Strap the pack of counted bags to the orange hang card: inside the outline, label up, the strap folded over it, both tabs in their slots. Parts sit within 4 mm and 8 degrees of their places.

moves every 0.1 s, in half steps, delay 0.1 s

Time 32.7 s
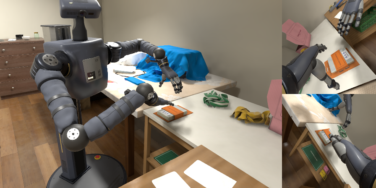C522 R522619464516598508548485586030t555603575i527643597m504654602r483645597l460623585e444603396 L541605523503600496443505582096t515525615i521381616m504380617r487380614l473386595e498555620

Rm500500499
hold
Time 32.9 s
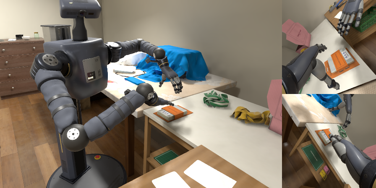C522 R522619464516598508548485586030t555603575i527643597m504653602r483645597l460623585e444603396 L541605523503600496443505582096t515525615i521381616m504380617r487380614l473386595e498555620

hold
hold
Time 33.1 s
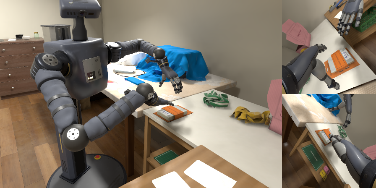C522 R522619464516598508548485586030t555603575i527643597m504653601r483645597l460623585e444603396 L541605523503600496443505582096t515525615i521381616m504380617r487380614l473386595e498555620

hold
hold
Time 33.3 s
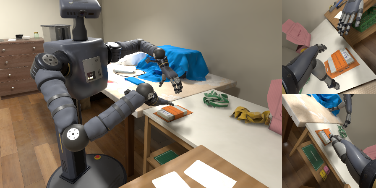C522 R522619464516598508548485586030t555603575i527643597m504653601r483645597l460623585e444603396 L541605523503600496443505582096t515525615i521381616m504380617r487380614l473386595e498555620

hold
hold
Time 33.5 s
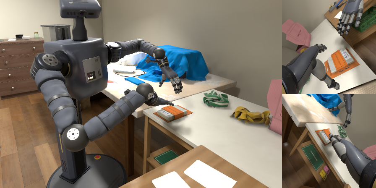C522 R522619464516598508548485586030t555603575i527643597m504653601r483645597l460623585e444603396 L541605523503600496443505582096t515525615i521381616m504380617r487380614l473386595e498555620

done
